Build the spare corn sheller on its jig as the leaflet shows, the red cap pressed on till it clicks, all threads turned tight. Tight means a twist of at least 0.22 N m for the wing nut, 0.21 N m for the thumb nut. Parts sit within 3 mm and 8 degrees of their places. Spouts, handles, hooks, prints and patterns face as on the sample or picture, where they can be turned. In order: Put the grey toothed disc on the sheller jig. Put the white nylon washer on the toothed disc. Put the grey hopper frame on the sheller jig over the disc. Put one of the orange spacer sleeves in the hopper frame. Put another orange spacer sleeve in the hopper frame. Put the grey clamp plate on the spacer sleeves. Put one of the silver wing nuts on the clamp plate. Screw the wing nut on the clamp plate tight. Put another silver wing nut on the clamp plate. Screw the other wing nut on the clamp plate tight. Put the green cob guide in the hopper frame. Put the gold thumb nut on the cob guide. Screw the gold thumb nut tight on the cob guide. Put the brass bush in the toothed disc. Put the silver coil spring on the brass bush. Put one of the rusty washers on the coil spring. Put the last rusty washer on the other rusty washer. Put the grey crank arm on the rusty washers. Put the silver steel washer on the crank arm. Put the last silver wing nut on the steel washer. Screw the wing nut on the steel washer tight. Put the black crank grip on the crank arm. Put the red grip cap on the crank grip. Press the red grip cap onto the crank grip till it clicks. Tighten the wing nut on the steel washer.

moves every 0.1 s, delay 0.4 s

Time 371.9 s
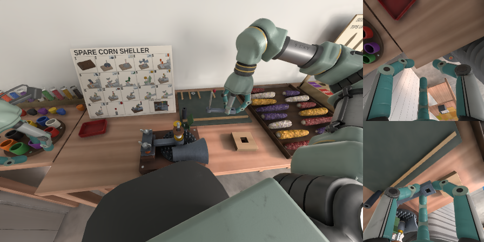C548 R546581340498600493544494411024t500484646i524514645m486506647e609535317 L401569289500600500599500512045t500530646i527485647m474484646e362520231 E478547

R470482482502442503500
R471482482502442503500
R471482482502441503500
R471482481501441502500
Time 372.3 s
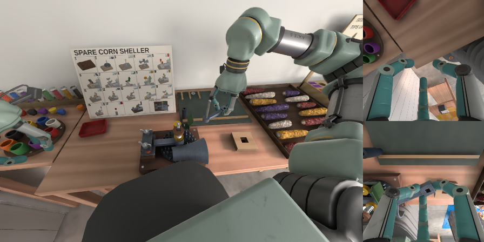C548 R535575334499600495594499466024t500484646i524514645m486506647e603529321 L401569289500600500599500512045t500530646i527485647m474484646e362520231 E478547

R470482481501442502500
R470482482501442501500
R470482482501442501500
R471482482501442500500
